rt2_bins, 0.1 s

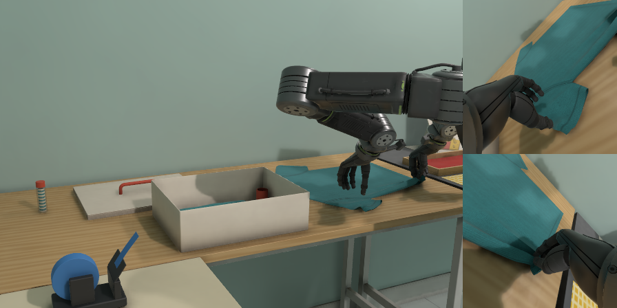R 510 -175 30, -12 0 -99, 99 -1 -12, 0, tips 14 40 102, 18 49 106, 4 45 105, -10 40 102, -24 42 92. L 430 134 57, -6 0 -100, -100 1 6, 44, tips 10 -11 106, 21 -68 104, 3 -67 105, -10 -68 102, -24 -68 92. Base. Camera -622 994 492, 88 -40 -25, -41 -91 0

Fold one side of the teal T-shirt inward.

0 128 128 128 128 128 128 255 128 128 128 128 128 128 128 128 128 128 128 128 128 128 128 127 128 126 128 126 128 113 128 128 128 128 128 128 128 128 128 128 128 128 128 128 128 128 128 128
